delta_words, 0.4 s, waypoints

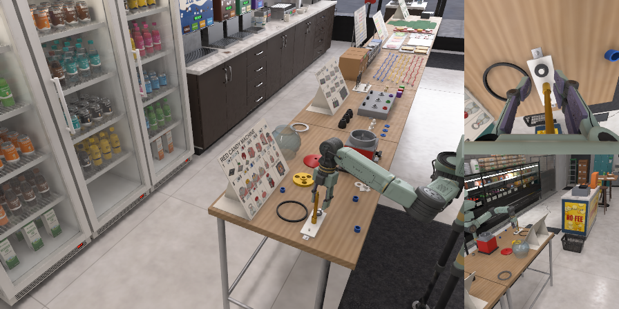R 332 918 1089, -9 99 -9, 70 0 -71, 45. Base. Camera 998, -2 53 85, 100 3 0

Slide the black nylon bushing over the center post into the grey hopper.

R left 1 down 48 away 1 B500500500
